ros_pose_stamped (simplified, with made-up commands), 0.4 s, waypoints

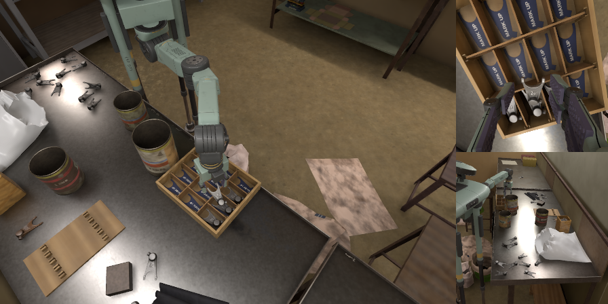R 902 10 91, -4 -1 -100, -15 99 0, 52. Base. Camera 1289 -87 840, -53 20 -82, 37 93 -1
pose: {position: {x: 0.9022, y: 0.0103, z: 0.0914}, orientation: {x: 0.074, y: -0.997, z: 0.002, w: 0.021}}
gripper: {position: 0.0523}
base: {forward: 0.0000, left: 0.0000, turn_left: 0.000}

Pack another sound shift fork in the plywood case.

pose: {position: {x: 0.8994, y: 0.0108, z: 0.0694}, orientation: {x: 0.072, y: -0.997, z: -0.027, w: 0.029}}
gripper: {position: 0.0472}
